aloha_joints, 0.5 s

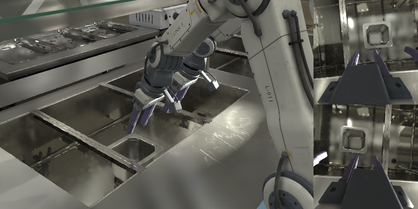R joints -16 19 114 -18 23 31, 749 -83 932, 43 -1 -90, -1 -100 0, 44. L joints -17 20 113 -16 24 29, 751 72 932, 43 -1 -91, -2 -100 0, 44. Torso joints 628. Camera 220 621 1370, 58 -69 -44, -77 -64 -1
[-0.292, 0.350, 1.969, -0.285, 0.412, 0.513, 0.55, -0.276, 0.340, 1.985, -0.311, 0.409, 0.546, 0.55, 0.628]

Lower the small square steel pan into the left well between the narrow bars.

[-0.298, 0.329, 1.985, -0.292, 0.421, 0.524, 0.55, -0.281, 0.319, 2.000, -0.307, 0.419, 0.546, 0.55, 0.628]
